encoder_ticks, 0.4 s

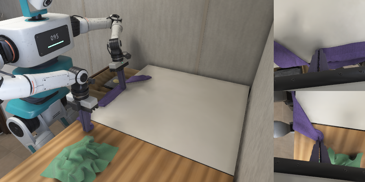R joints 93 41 -107 120 -96 76 -3, 368 -148 818, 0 0 -100, 99 -12 0, 4. L joints 81 70 -98 135 -113 75 61, 354 255 816, 18 -3 -98, -12 -99 1, 4. Torso joints 322. Base. Camera 841 -700 1417, -33 79 -51, 92 38 -1
3104,2513,830,3416,956,2911,2012,4,2970,2845,930,3585,762,2901,2747,4,322,0,0,2048

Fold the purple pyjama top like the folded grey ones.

3104,2512,830,3415,956,2911,2012,1,2968,2833,929,3568,762,2902,2742,2,321,0,0,2048
